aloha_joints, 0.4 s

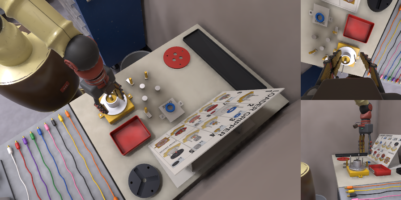R joints 2 7 32 95 -1 45 6, 566 -23 160, 2 -1 -100, -13 -99 1, 67. Torso joints 255. Base. Camera 851 -189 784, -23 35 -91, 89 45 -5
[0.040, 0.121, 0.555, 1.663, -0.012, 0.778, 0.100, 0.50, 0.255, 0.000, 0.000, 0.000]

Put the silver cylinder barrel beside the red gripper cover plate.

[-0.026, 0.033, 0.576, 1.762, -0.007, 0.757, 0.338, 0.50, 0.255, 0.000, 0.000, 0.000]
